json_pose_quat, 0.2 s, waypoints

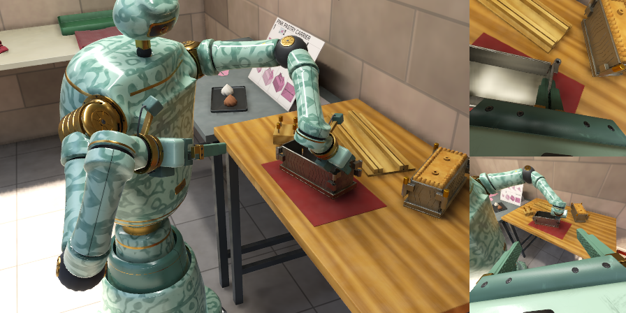R 375 -279 333, 23 91 -35, 96 -16 22, 110. L 588 158 78, 32 57 -76, 87 -49 0, 2. Base. Camera 797 -1020 799, -36 79 -50, 92 40 -4
{"right": {"position": [0.375, -0.279, 0.333], "rotation": [0.295, -0.585, -0.575, -0.490], "gripper": 0.110}, "left": {"position": [0.588, 0.158, 0.078], "rotation": [0.176, -0.809, -0.474, -0.300], "gripper": 0.002}, "base": [0.000, 0.000, 0.000]}

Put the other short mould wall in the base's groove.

{"left": {"position": [0.589, 0.158, 0.074], "gripper": 0.000}}
